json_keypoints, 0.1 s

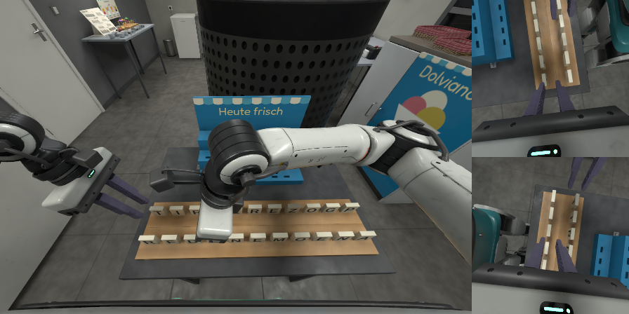R 277 77 973, -1 30 -95, 100 1 0, 29. L 328 254 957, 0 -31 -95, -100 -1 0, 28. Base. Head 0 48. Camera 149 0 1355, 67 0 -74, 0 -100 0
{"right": {"points": [277.6, 40.6, 1087.0, 252.2, 76.8, 972.8, 301.0, 77.4, 972.6]}, "left": {"points": [327.4, 290.9, 1071.4, 303.7, 253.6, 957.3, 351.8, 254.1, 957.2]}, "base": [0.0, 0.0, 0.000], "head": [0.000, 0.837]}

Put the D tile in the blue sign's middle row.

{"right": {"points": [271.0, 72.7, 1055.3, 245.6, 109.6, 941.4, 294.3, 110.5, 941.2]}, "left": {"points": [327.4, 290.6, 1071.8, 303.8, 253.2, 957.7, 351.9, 253.8, 957.7]}, "head": [-0.001, 0.837]}
